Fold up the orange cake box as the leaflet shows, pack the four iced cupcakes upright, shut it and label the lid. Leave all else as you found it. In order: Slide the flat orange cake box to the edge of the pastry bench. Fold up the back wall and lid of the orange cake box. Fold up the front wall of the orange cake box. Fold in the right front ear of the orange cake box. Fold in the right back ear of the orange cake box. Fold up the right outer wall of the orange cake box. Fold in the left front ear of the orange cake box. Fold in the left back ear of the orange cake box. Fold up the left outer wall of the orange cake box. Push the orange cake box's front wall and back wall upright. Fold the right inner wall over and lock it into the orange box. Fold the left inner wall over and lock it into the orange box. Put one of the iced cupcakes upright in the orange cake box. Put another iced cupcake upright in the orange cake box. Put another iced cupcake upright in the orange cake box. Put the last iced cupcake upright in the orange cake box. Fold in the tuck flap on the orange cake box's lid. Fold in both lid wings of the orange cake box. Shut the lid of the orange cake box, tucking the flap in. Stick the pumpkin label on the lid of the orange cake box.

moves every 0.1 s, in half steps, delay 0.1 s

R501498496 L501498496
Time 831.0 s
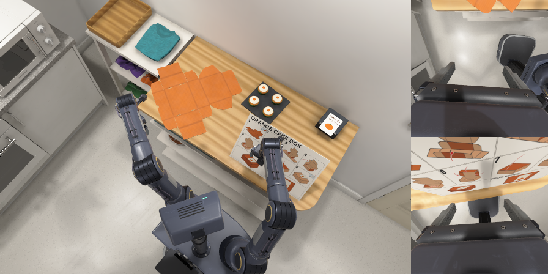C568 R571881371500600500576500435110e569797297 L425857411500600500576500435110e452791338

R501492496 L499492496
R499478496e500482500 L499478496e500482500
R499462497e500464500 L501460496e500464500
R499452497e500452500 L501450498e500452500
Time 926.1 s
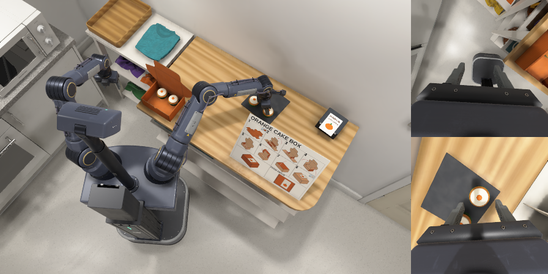C568 R591901456524597497491500400071e506822432 L380889483500600500600500492066e362786420

hold
hold
hold
hold
R496494499
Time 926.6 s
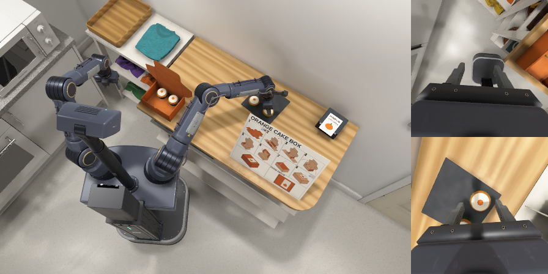C568 R591901456524597497491500400071e506822432 L380889483500600500600500492066e362786420

hold
hold
hold
R497528497500500500497e501518512
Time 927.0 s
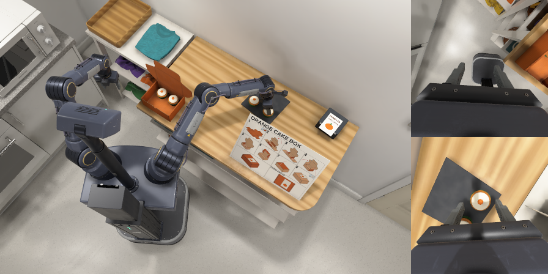C568 R591900456524597497491500400071e506822432 L380889483500600500600500492066e362786420

R499558494500500500496e505532515
R499572494e509538514
R500560498
R498534498
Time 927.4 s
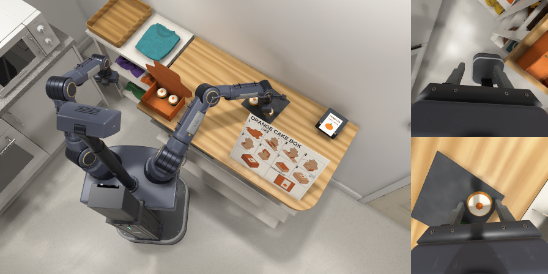C568 R591913456524597497491499400067e507828434 L380889483500600500600500492066e362786420

R498510498502500500497
R498498498
R498496498500500500497
hold
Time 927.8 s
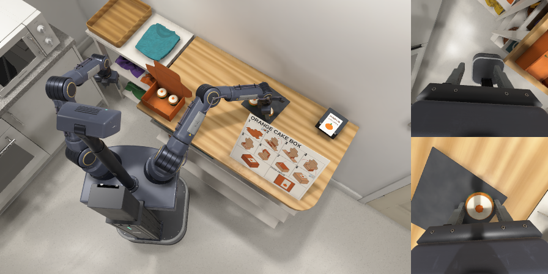C568 R591915455524597498491500400062e508829435 L380889483500600500600500492066e362786420

R498496498500500500497
hold
hold
hold
R498482498500500500497
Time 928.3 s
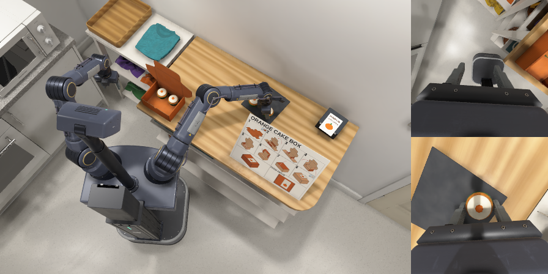C568 R591915455524597498491500400059e508829435 L380889483500600500600500492066e362786420

R498462498
R491428498
R476406495500498498500
R441418490500488498497
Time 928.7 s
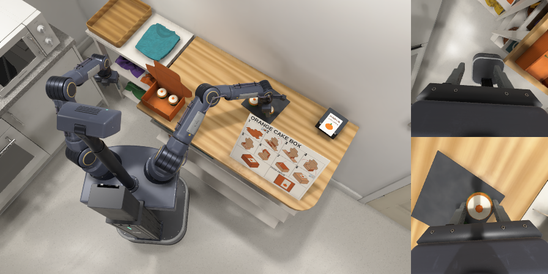C568 R590905455524597498491500400057e505821433 L380889483500600500600500492066e362786420

R403450488500476500500e421412484
R384478484500470500500e416416479
R380488484500468500500e420424470
R382494482500470500497
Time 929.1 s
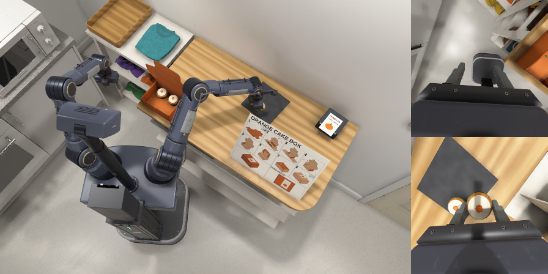C568 R571896453525597502507500400055e488803428 L380889483500600500600500492066e362786420

R378494483500470502500
R382494482498472500500
R382494484498472500500
R380494484498470500500
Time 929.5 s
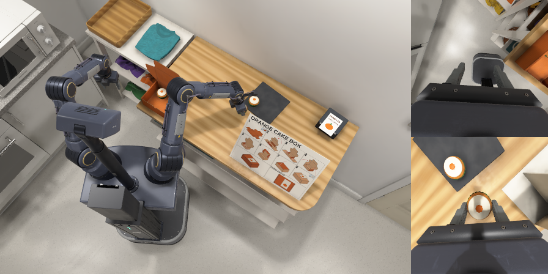C568 R547895450524597507528500404054e475790417 L380889483500600500600500492066e362786420

R380494484500470500500e441460445
R382494484500470500497e442466447
R380492484500470502496e441470445
R383492486500472502508e445476444
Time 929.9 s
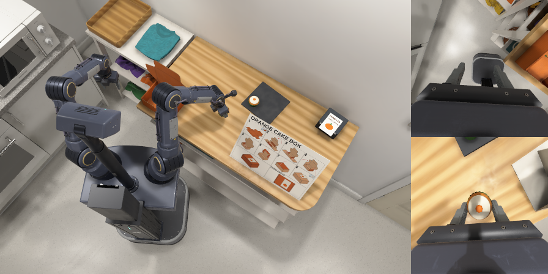C568 R523894447522597512548500412054e462783405 L380889483500600500600500492066e362786421

R381494490500472500500
R382496503500474500508
R383498517498478500500
R388498530498484500500
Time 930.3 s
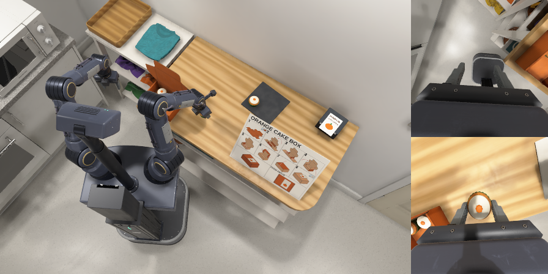C568 R498893446519597516564500423053e450780396 L380889483500600500600500492066e362786421

R388498542500486500500
R390500548502488502500
R391500548500488502500
R391500548500488502500
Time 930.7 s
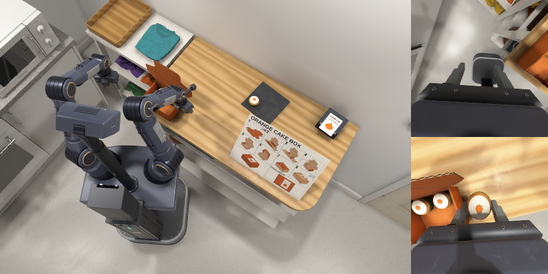C568 R476894455518597517571500430052e436783395 L380889483500600500600500492066e362786421

R390500548500488502500
R393500547500488502500
R391500548500488500500e442532506
R395498545500488500500e444534506
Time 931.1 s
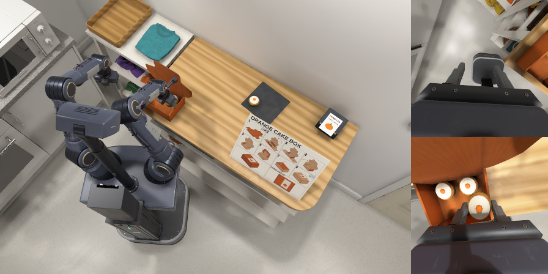C568 R453894465516597518577500436052e424789396 L380889483500600500600500492066e362786420

R404498541500490502500e453530508
R427500532500492502500e469522509
R453500520502494502500
R479500508
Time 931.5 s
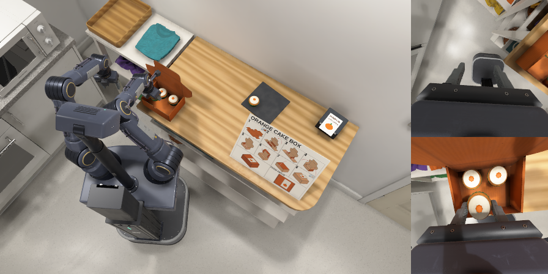C568 R435894473515597519581499441052e417794397 L380889483500600500600500492066e362786420

hold
R502498498500500500500
R502498498
hold
hold
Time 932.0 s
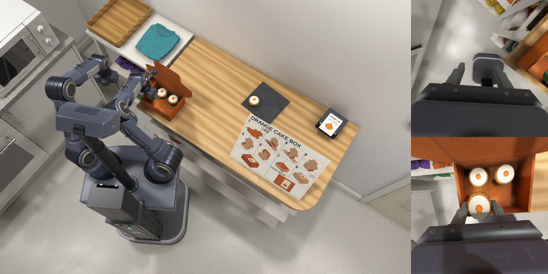C568 R434894474514597520581500442052e416794397 L380889483500600500600500492066e362786420

hold
R503500497
R505500497
hold
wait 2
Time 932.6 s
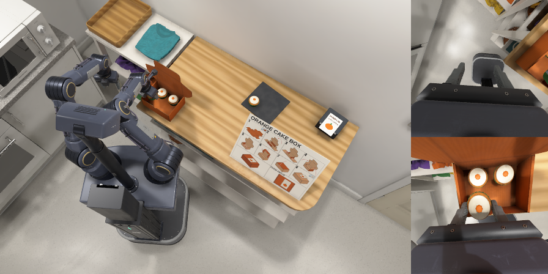C568 R434894474514597520581500442052e417794397 L380889483500600500600500492066e362786420

R502528498
R500558498
R502576498
R500572498
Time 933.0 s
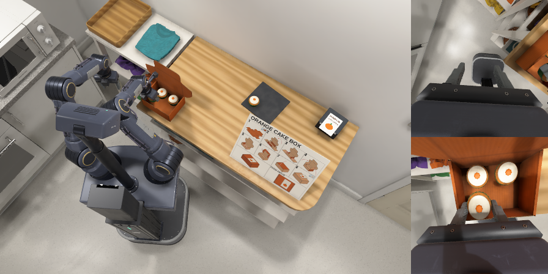C568 R434904474514597520581500442052e415798402 L380889483500600500600500492066e362786420

R502562498
R502552498
R502536498
R500522498500498500513
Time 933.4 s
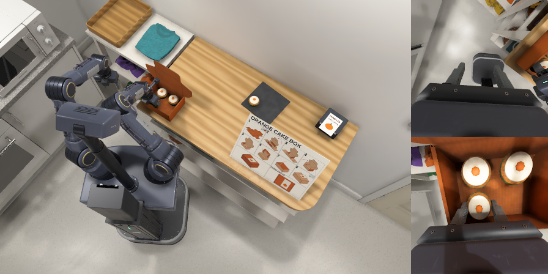C568 R434915474514597520581500442052e414802409 L380889483500600500600500492066e362786420

R500508498
hold
hold
hold
